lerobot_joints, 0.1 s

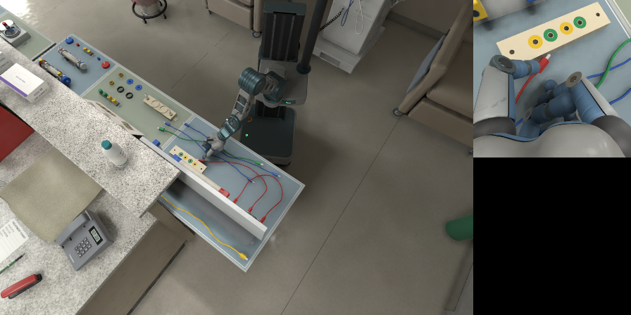R joints 2 32 36 128 19 -18 156, 534 -342 823, 29 -57 -77, -93 4 -37, 16, tips 0 -39 157, -17 0 125, 0 -4 145, 23 0 95. Torso joints 580. Base. Camera 1176 -28 2247, -40 -9 -91, -15 99 -3
{"j1.pos": 2.1, "j2.pos": 31.9, "j3.pos": 35.6, "j4.pos": 127.6, "j5.pos": 19.4, "j6.pos": -18.1, "j7.pos": 155.5, "grip.pos": 10, "thumb_x.pos": 0.0, "thumb_y.pos": -39.1, "thumb_z.pos": 157.4, "index_x.pos": -16.7, "index_y.pos": 0.0, "index_z.pos": 124.7, "middle_x.pos": 0.0, "middle_y.pos": -4.3, "middle_z.pos": 144.7, "ring_x.pos": 22.6, "ring_y.pos": 0.0, "ring_z.pos": 95.5, "t1.pos": 579.6, "forward.pos": 0.0, "left.pos": 0.0, "turn_left.pos": 0.0}

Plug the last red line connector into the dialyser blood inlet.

{"j1.pos": 2.8, "j2.pos": 31.7, "j3.pos": 35.8, "j4.pos": 126.7, "j5.pos": 19.1, "j6.pos": -17.4, "j7.pos": 154.7, "grip.pos": 1, "thumb_x.pos": 0.0, "thumb_y.pos": -39.4, "thumb_z.pos": 158.1, "index_x.pos": -20.2, "index_y.pos": 0.0, "index_z.pos": 120.5, "middle_x.pos": 0.0, "middle_y.pos": -8.7, "middle_z.pos": 141.4, "ring_x.pos": 23.4, "ring_y.pos": 0.0, "ring_z.pos": 98.9, "t1.pos": 579.6, "forward.pos": 0.0, "left.pos": 0.0, "turn_left.pos": 0.0}
